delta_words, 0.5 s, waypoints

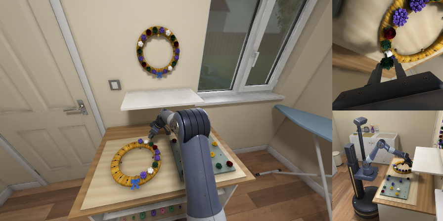R -107 551 602, -47 87 17, -34 0 -94, 35. Base. Head -10 30. Camera 691, 0 50 87, 100 0 0

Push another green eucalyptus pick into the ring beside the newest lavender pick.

R left 126 down 15 away 10 tipaway 0 close 35 B500500500
